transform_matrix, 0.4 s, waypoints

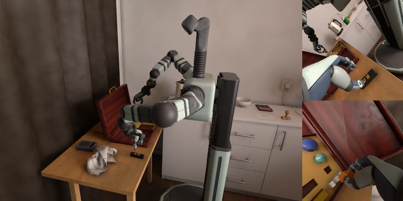R 477 -206 106, 0 -1 -100, 100 9 0, 18, tips 13 23 104, 19 54 105, 5 53 106, -8 36 47. L 329 255 73, -1 -1 -100, 9 100 -1, 39, tips 13 -13 105, 20 -65 106, 5 -65 105, -9 -34 55. Base. Camera 51 1067 637, 23 -91 -34, -97 -25 1
right matrix: -0.086 0.996 0.002 0.477 0.996 0.086 -0.008 -0.206 -0.008 0.001 -1.000 0.106; gripper: 0.018; thumb: 0.013 0.023 0.104; index: 0.019 0.054 0.105; middle: 0.005 0.053 0.106; ring: -0.008 0.036 0.047
left matrix: -0.996 0.093 -0.008 0.329 0.094 0.996 -0.011 0.255 0.007 -0.012 -1.000 0.073; gripper: 0.039; thumb: 0.013 -0.013 0.105; index: 0.020 -0.065 0.106; middle: 0.005 -0.065 0.105; ring: -0.009 -0.034 0.055
base: 0.000 0.000 0.000

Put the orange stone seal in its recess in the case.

right matrix: -0.011 1.000 0.004 0.482 1.000 0.011 -0.009 -0.165 -0.009 0.004 -1.000 0.068; gripper: 0.003; thumb: 0.014 0.034 0.102; index: 0.019 0.049 0.104; middle: 0.005 0.047 0.103
left matrix: -0.996 0.093 -0.007 0.329 0.093 0.996 -0.012 0.256 0.006 -0.012 -1.000 0.073; thumb: 0.012 -0.013 0.105
